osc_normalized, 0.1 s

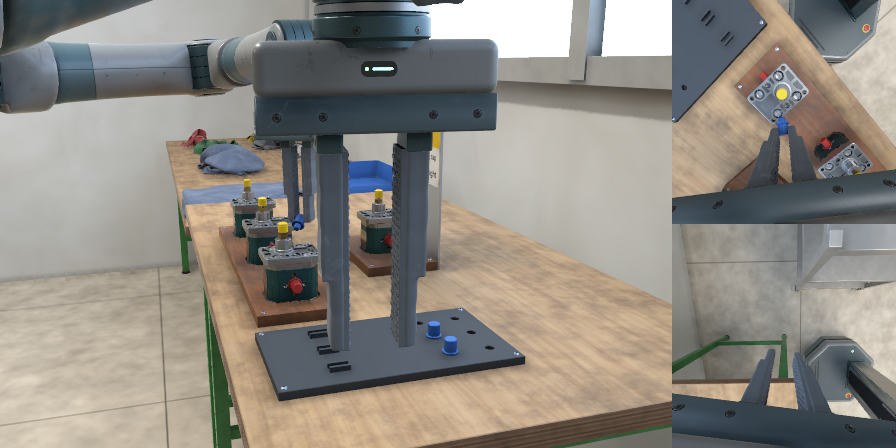R 453 -490 213, 0 1 -100, -99 17 0, 28. L 554 136 133, 2 2 -100, -82 57 -1, 14. Base. Camera 333 -836 368, 27 93 -25, 96 -28 -1

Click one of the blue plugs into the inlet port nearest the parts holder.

[0.000, 0.000, 0.000, 0.000, 0.000, 0.000, 0.56, -0.035, 0.054, -0.012, -0.062, 0.036, 0.098, 1.00, 0.000, 0.000, 0.000]
